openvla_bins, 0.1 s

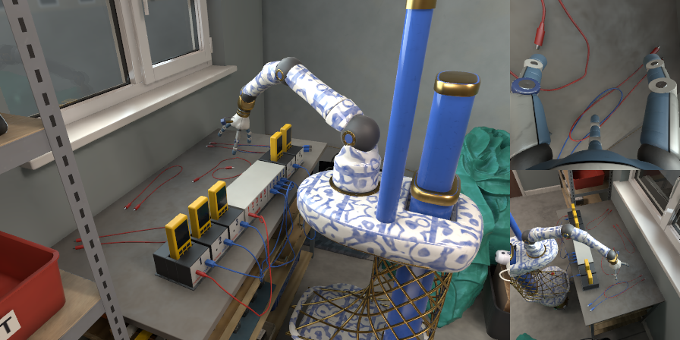R -95 -130 1655, -27 77 58, -2 -60 80, 142, tips 0 -82 147, 71 41 147, -71 41 147. Base. Camera 1501, -4 -88 -47

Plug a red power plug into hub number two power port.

128 127 127 128 128 128 255 128 128 128 128 128 128 128 128 128 128 128 128
